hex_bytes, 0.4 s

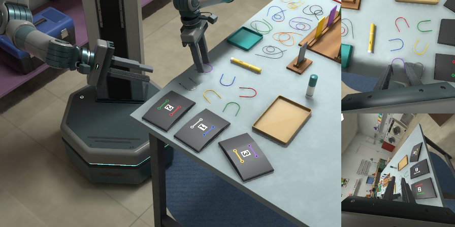R -79 939 1095, 93 36 10, -33 91 -27, 21. L 106 1116 1349, 24 96 -11, -38 -1 -92, 46. Camera 1159, -1 71 70, 100 1 0

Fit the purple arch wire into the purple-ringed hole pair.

7FF7F8833800800800D6287D999706695864AD4B72
